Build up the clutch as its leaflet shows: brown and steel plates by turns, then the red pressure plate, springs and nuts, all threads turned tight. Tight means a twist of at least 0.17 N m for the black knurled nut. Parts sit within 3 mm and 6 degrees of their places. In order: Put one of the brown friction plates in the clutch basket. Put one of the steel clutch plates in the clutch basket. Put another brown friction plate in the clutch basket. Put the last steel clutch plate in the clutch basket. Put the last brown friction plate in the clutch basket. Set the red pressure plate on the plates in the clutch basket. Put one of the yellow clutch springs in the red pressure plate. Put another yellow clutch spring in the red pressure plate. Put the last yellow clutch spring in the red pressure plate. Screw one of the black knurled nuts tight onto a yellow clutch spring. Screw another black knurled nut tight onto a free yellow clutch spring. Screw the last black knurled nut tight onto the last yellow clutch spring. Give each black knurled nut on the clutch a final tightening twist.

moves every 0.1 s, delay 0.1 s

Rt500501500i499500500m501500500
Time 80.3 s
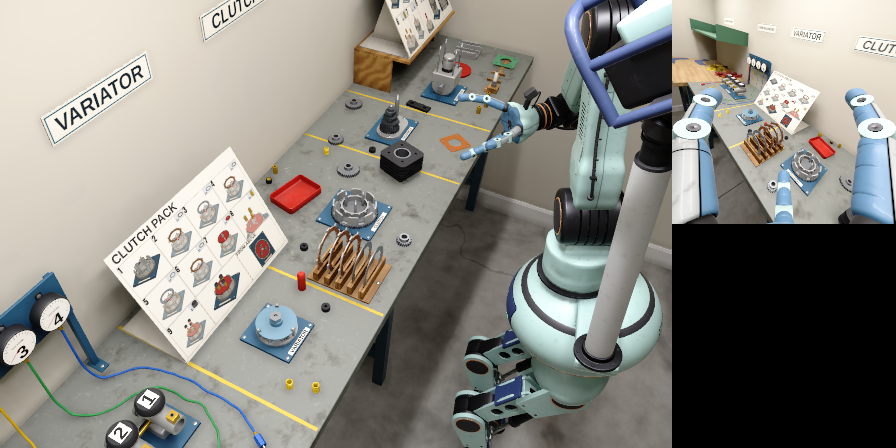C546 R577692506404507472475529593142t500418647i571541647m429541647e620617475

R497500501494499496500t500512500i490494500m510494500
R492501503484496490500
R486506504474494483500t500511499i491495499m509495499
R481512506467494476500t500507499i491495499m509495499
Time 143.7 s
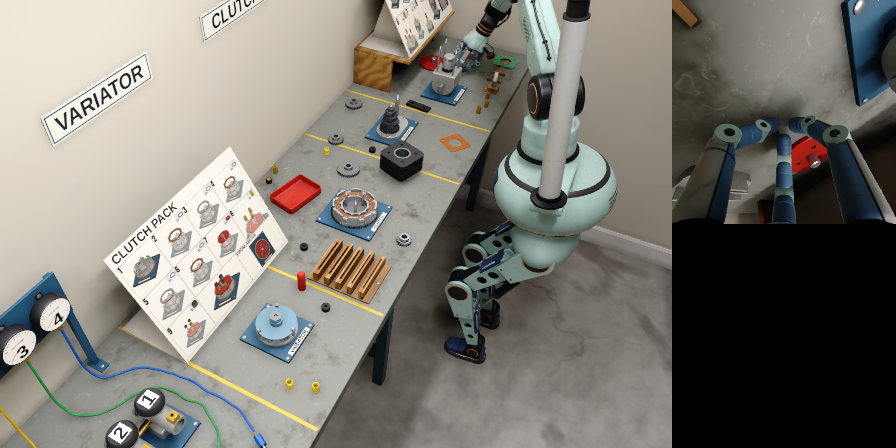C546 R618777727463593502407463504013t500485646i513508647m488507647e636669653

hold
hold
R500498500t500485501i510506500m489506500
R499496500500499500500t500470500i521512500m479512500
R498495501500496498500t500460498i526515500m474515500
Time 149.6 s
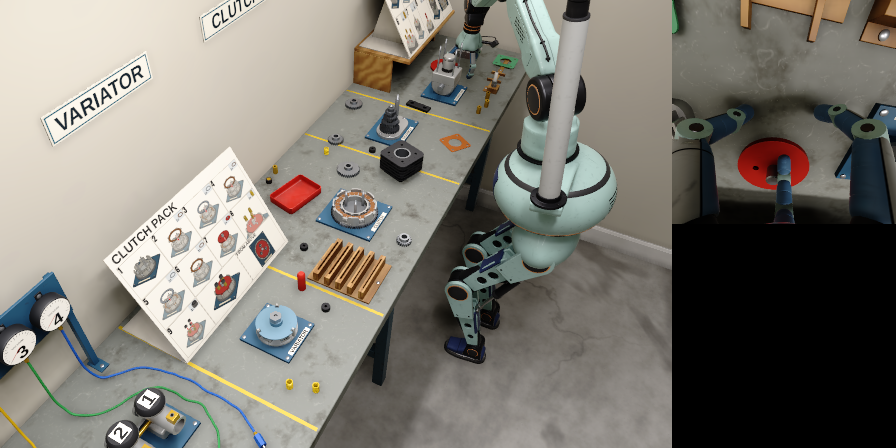C546 R621777723499600500426499433078t500453647i540523647m458525647e626666651

R510502494m508496500
R508502495
R505503497
Rm503498500
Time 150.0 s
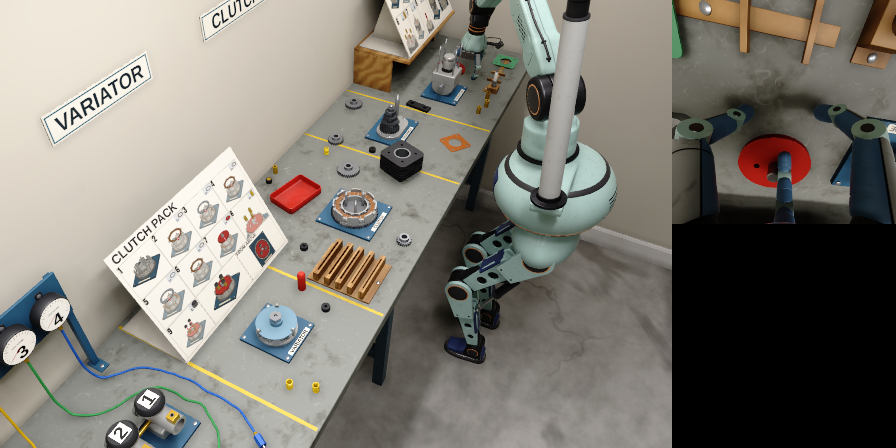C546 R625777721499600500426499433074t500453647i540523647m464522646e628664650

Rm502499500
Rm501499500
Rt500502500i498499500m505497500
R501500500t500512500i490494500m511493500
R501496500t500512500m510493500
R501491500t500512500i489494500m510494500
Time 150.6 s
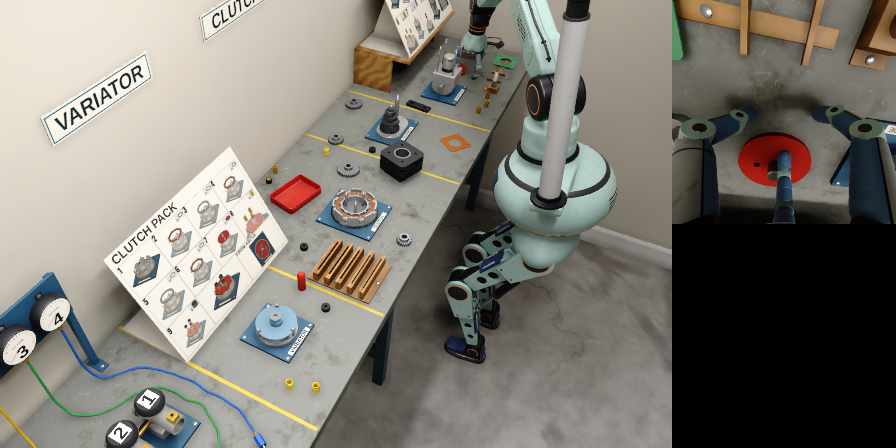C546 R625776721500600500426499433063t500460647i535521647m467519647e628664650

R501486500t500512500i489494500m499500500
R499484501500502500500t500504499i495497499m504498499
R496484502500505500500t500507498i491495497m510494497
R490488505500509500500t500503500i497498500m504498500
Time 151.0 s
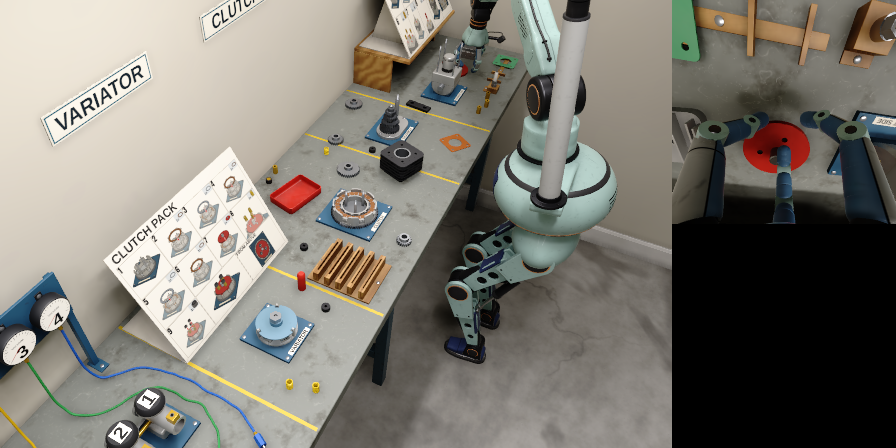C546 R625771722500600500424500435043t500471646i525515647m473516646e628661648

R485492508500514500500m502499501
R482495510500518500500t500502500i497498500m502499500
R481497511500519500500t500500501i501500500m500500501
R481497511500519500500t500499500i501500500
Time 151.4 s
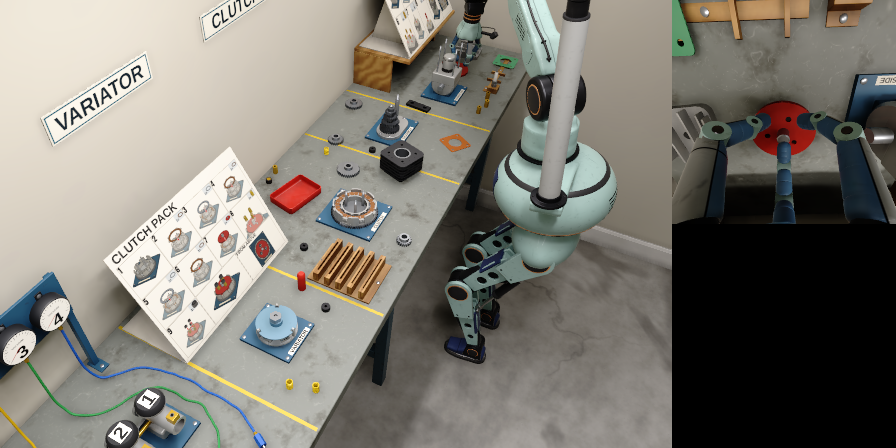C546 R618767725500600500412500453034t500475646i521512646m478513646e626662649

R481497511500519500500
R484498509500516500500
R488498507500513500500
R493499504500507500500
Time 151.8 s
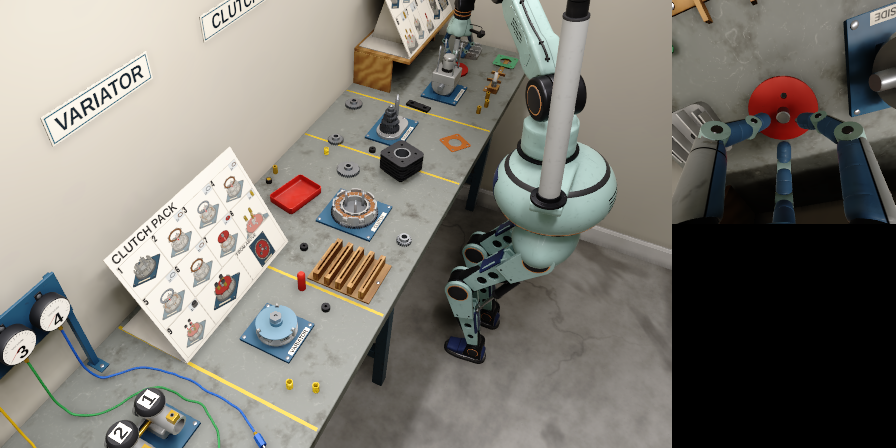C546 R611766729500600499403500477036t500474646i522513646m477513647e623667650

hold
hold
R503508498t500502500i498499500m503498500
R505516497501498500500t500505500i496498500m505497500
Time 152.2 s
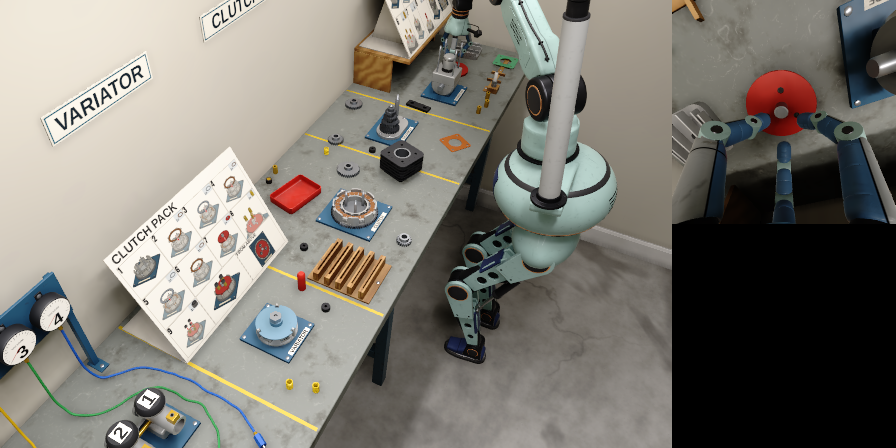C546 R610766730500600499402500481036t500474646i522513646m477513647e622669651

R504517498
R502514499t500505500i496498500m505497499
R500511500t500505500i496498500m505497499
R500510500t500505500i496498500m505497500
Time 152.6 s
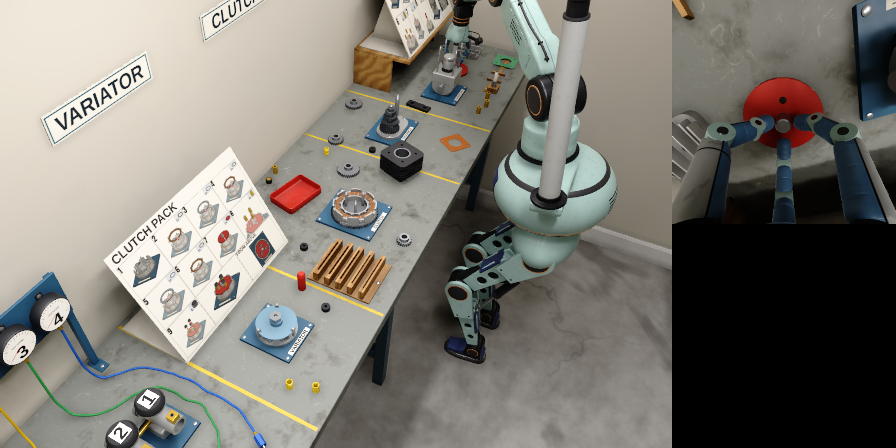C546 R611772729500600500402500479026t500479646i519511646m482510647e622670652

R500506500t500505500i496498500
R500503500t500499500i496498500m504498500
Ri498499500m505497500
R500499500t500506498i494496497m507496497
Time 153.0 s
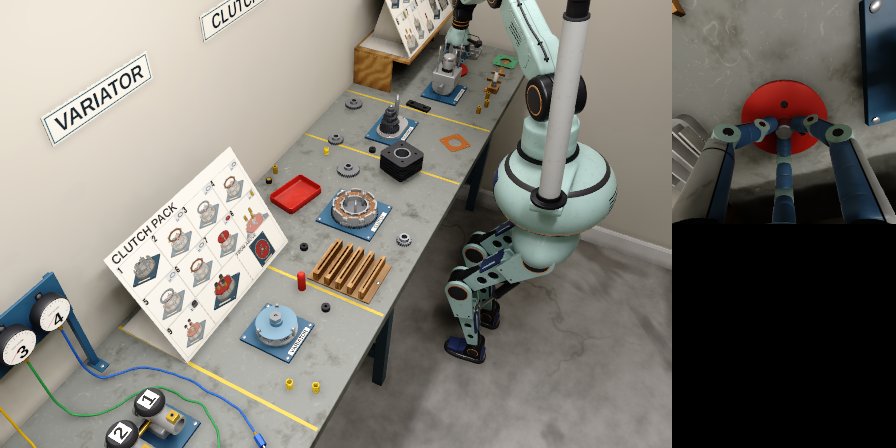C546 R611775729500600500402500479018t500482647i515509647m487508647e622672652

R500492500t500517493i482489489m518489488
R500481500501499500500t500525487i472484480m527485479
R500463499507497500500i473484480
R499449496514495499500t500522487
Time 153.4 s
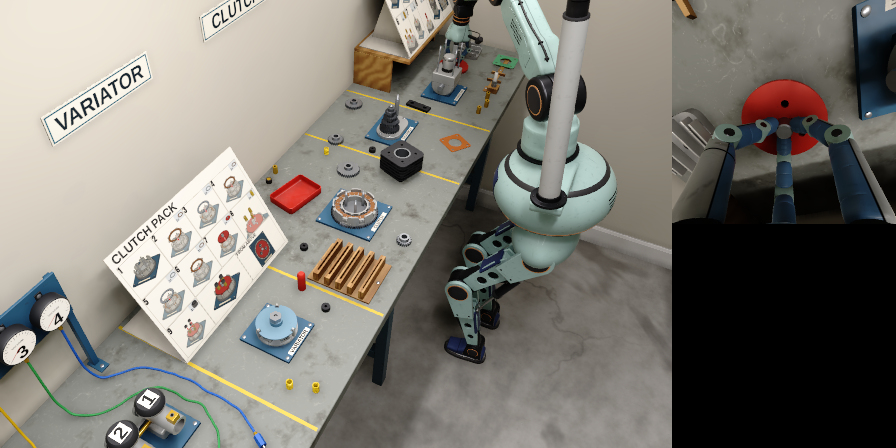C546 R611771729500600501402500479013t500484646i514508646m489506646e622669651

R498442493521494497500t500523486i471482477m528484477
R497442491524493496500t500525485i470482476m529483476
R495441488518492497500
R494440485509492498500
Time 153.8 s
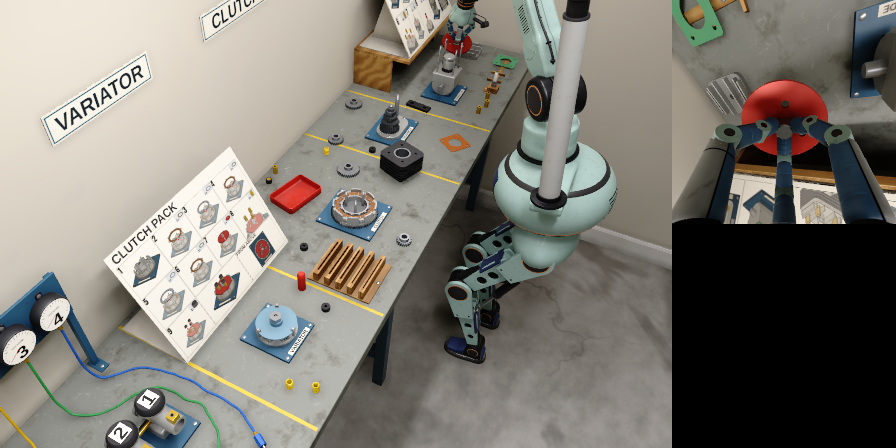C546 R610745727502595532405512471013t500485646i513509646m489506646e621645634

R491441481503492498500
R488443476500492498500
R485445470498492498500
R483449464498492498500
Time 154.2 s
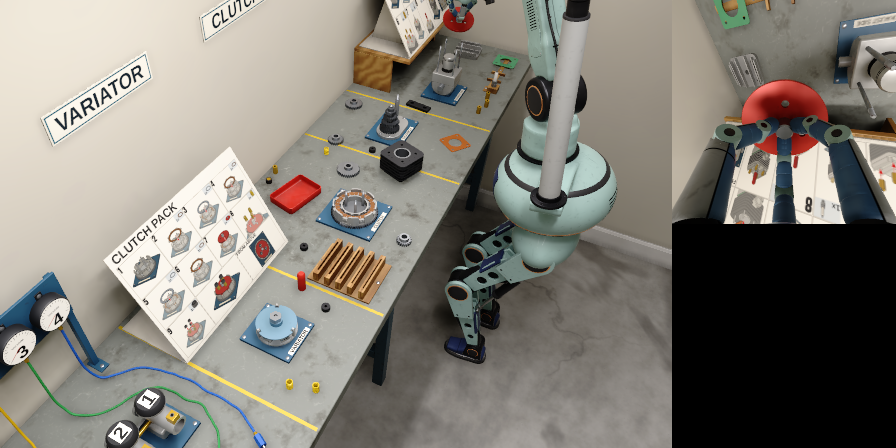C546 R606720718500593537410516460013t500485646i513509646m489506646e623630617

R480455459498491499500
R478461455498491499500
R475468451498491500500
R474473448498490500500
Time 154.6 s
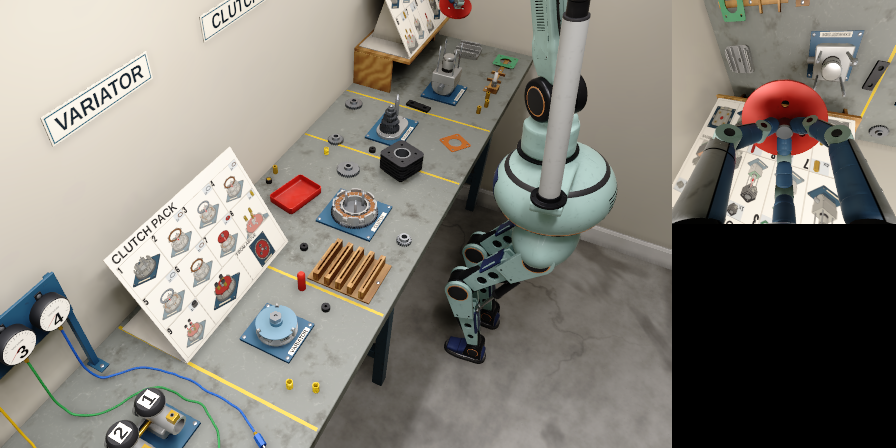C546 R597701700497593536416517449013t500485646i513509646m489506646e624621599

R473479446498490500500
R472484444498490501500
R472490444497489502500m529484477
R472494443497489502500
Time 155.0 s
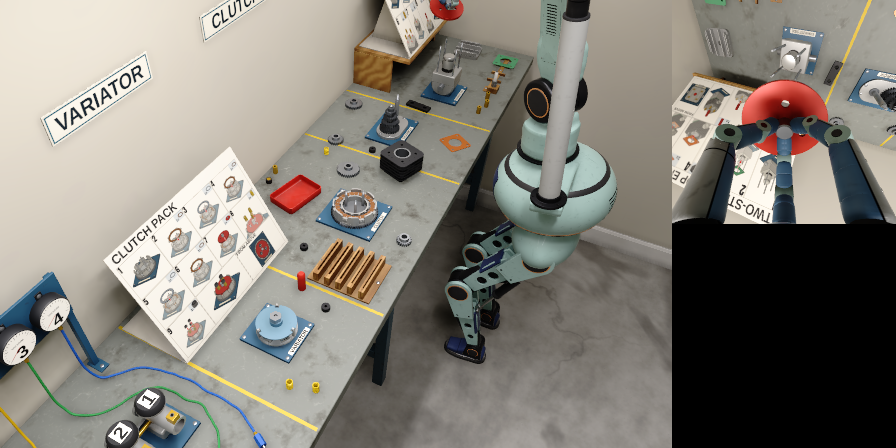C546 R585693677491594534425516436013t500485646i513509646m489506646e629616581

R472498442497489502500
R472502443496489502500
R471506443496489503500
R471508444496489503500
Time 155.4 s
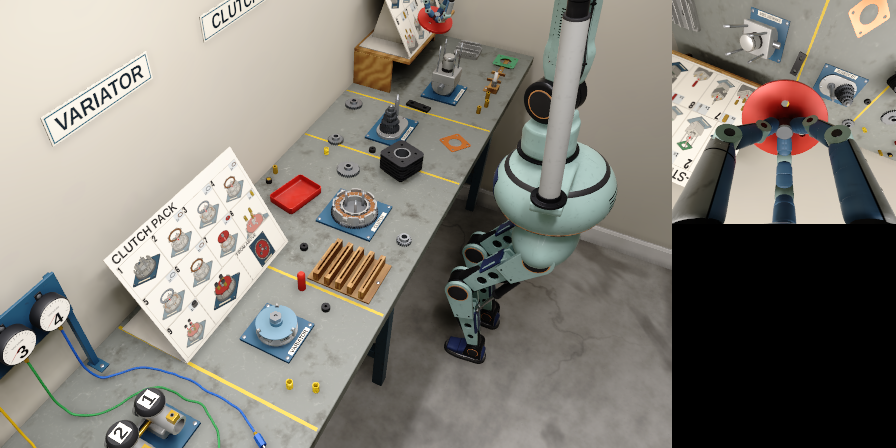C546 R573692652484594529436512424013t500485646i513509646m490507646e637614569

R472511444495488503500
R472513445495489503500
R472516445495489503500
R472518445495489503500
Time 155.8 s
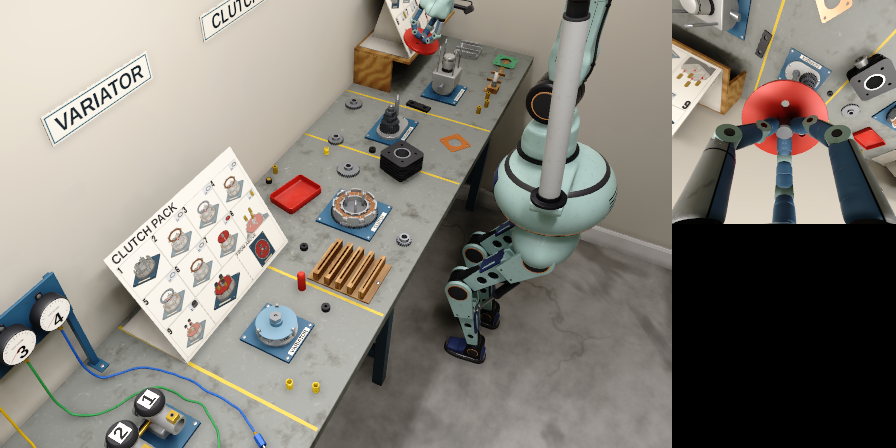C546 R561697628476595521448506415013t500485646i513509646m490507646e644614566

R472520445494489503500
R472522445494489502500
R472524446495489502500
R472525447495489502500m529485477
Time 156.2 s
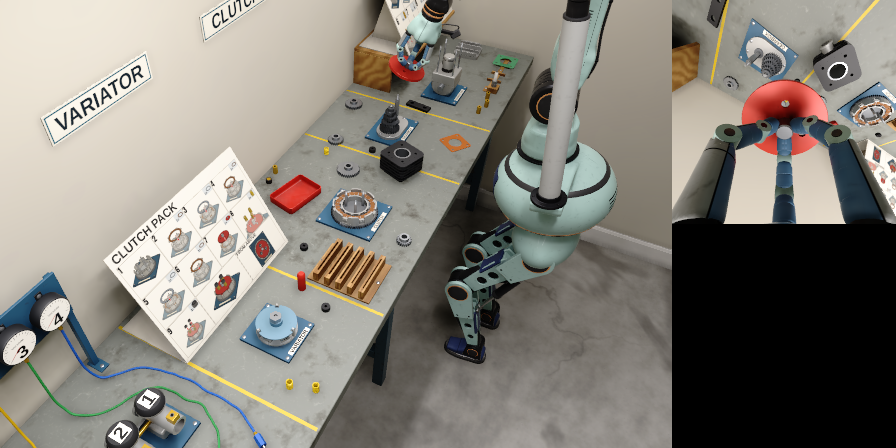C546 R550705607471595512461499408013t500485646i513509646m489507646e645614570

R473527447494489501500
R473529447495490501500
R473530448496490501500
R473530449496490501500
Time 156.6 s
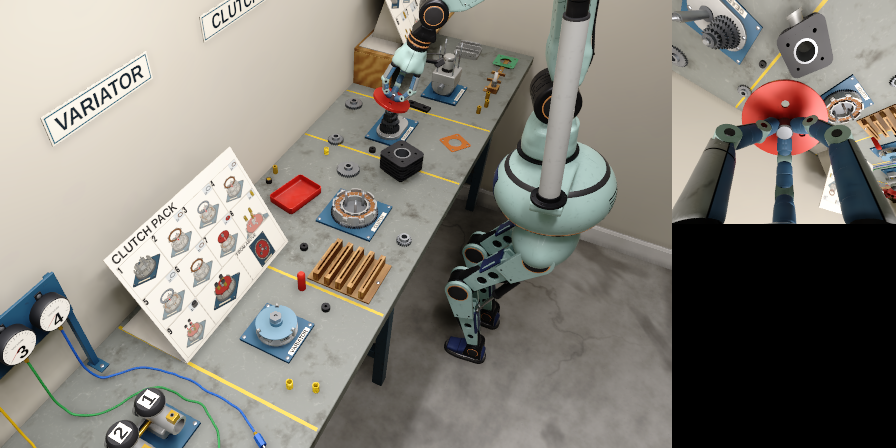C546 R538718581468595500477493403013t500485646i513509646m490507646e635614574

R473531449496491501500
R474533450496491500500
R474534450497491497500
R474534450499492492500
